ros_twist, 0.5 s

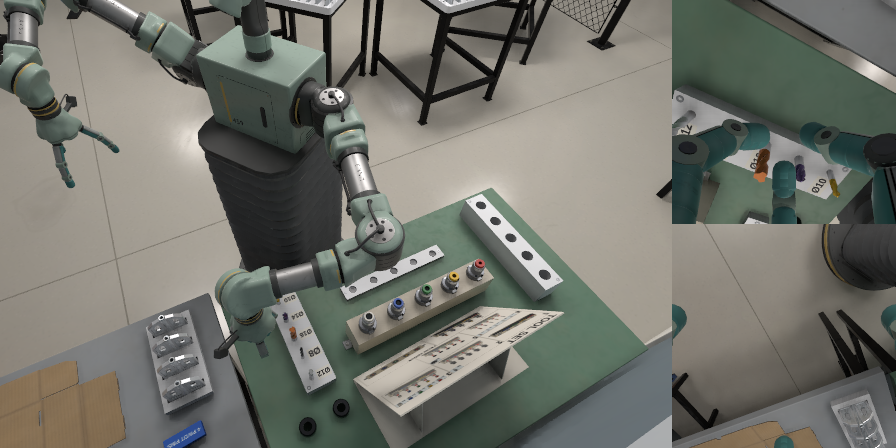R 397 -336 318, 0 0 -100, 0 100 0, 142, tips 0 -82 147, 71 41 147, -71 41 147. L 522 289 146, 0 0 -100, 38 -92 0, 26, tips 0 22 146, 18 -10 145, -18 -10 145. Base. Camera 724 598 1044, -52 -28 -80, -49 87 1

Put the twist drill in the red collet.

right_twist: {linear: {x: 0.000, y: 0.001, z: 0.001}, angular: {x: 0.00, y: 0.00, z: 0.00}}
right_gripper: {position: 0.142}
right_thumb: {thumb_x: 0.000, thumb_y: 0.000, thumb_z: 0.000}
right_index: {index_x: 0.000, index_y: 0.000, index_z: 0.000}
right_middle: {middle_x: 0.000, middle_y: 0.000, middle_z: 0.000}
left_twist: {linear: {x: -0.063, y: 0.135, z: -0.042}, angular: {x: -0.01, y: -0.01, z: -0.75}}
left_gripper: {position: 0.034}
left_thumb: {thumb_x: 0.000, thumb_y: 0.000, thumb_z: 0.000}
left_index: {index_x: 0.002, index_y: -0.001, index_z: 0.000}
left_middle: {middle_x: -0.002, middle_y: -0.002, middle_z: 0.001}
cmd_vel: {linear: {x: 0.000, y: 0.000}, angular: {z: 0.000}}
